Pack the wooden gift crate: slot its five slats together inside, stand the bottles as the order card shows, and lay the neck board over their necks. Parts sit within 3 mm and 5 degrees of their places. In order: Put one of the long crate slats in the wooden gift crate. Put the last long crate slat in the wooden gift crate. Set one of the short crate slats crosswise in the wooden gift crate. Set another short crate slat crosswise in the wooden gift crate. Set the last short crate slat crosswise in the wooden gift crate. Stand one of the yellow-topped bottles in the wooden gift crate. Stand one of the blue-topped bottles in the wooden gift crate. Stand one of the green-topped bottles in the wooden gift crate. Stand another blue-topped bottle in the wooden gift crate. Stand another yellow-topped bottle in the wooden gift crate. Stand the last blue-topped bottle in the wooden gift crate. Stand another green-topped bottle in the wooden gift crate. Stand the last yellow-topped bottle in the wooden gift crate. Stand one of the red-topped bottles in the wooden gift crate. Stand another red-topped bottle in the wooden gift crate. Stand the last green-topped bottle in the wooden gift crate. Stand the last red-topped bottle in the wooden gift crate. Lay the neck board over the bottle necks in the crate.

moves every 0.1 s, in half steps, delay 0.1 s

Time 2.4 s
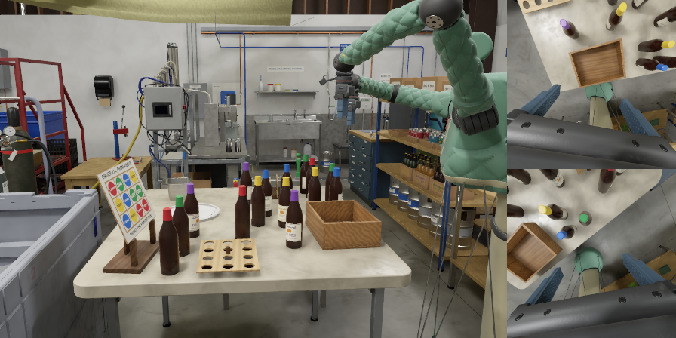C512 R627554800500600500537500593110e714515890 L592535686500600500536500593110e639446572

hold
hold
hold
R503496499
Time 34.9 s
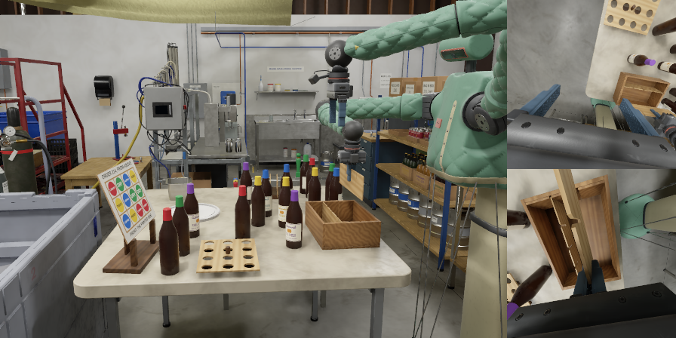C512 R605606697500600500600500510004e601536822 L568534592500600500495500600110e683454541

R502498501
R503498504
R502498505
hold
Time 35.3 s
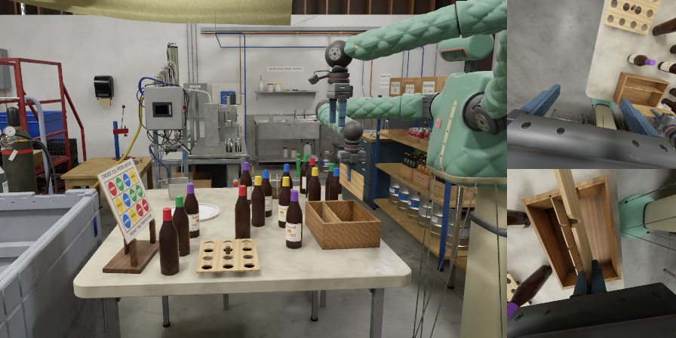C512 R605606697500600500600500510004e601536822 L567535591500600500495500600110e683454541

hold
hold
R504498502
R504510502497500501500
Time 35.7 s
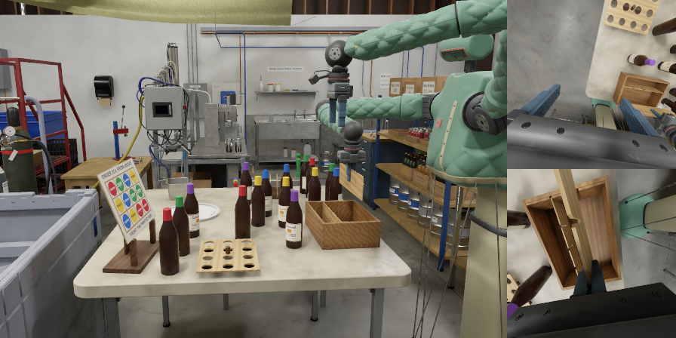C512 R605606697500600500600500510004e601536822 L568534592500600500495500600110e683454541

R501532503496500500500
R501552503494500499500
R501562503491500500500
R501558503493500501500
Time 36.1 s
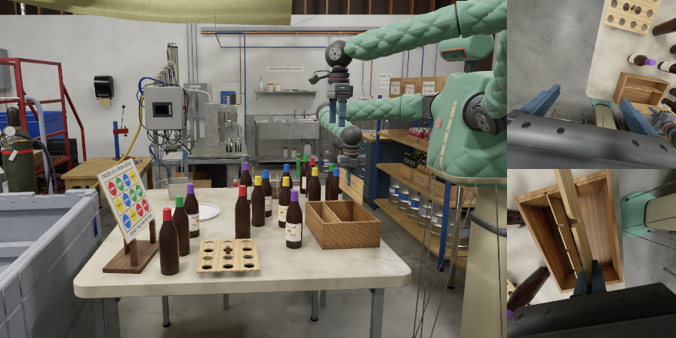C512 R605615697500600497600500510004e602544824 L568535592500600500495500600110e683454541

R503548504e504530502
R504534502e500520496
R502522501e499514497
R502514501e499510497
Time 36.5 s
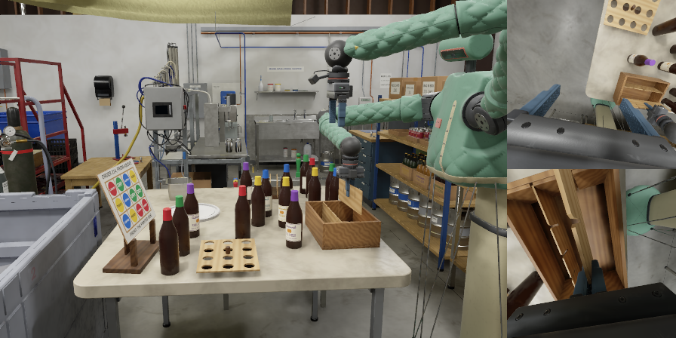C512 R605625697500600494600500510004e603548824 L568534592500600500495500600110e683454541

R501510503
R501506503
R505504503
R506502505
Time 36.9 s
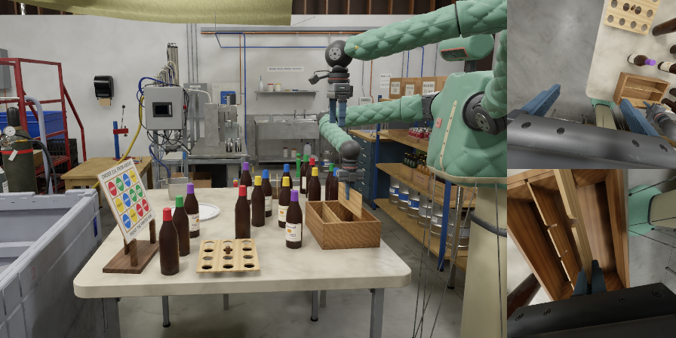C512 R605627697500600495600500510004e603550824 L568535592500600500495500600110e683454541

R503504508
R500506509498502499500
R501506507
R501508507
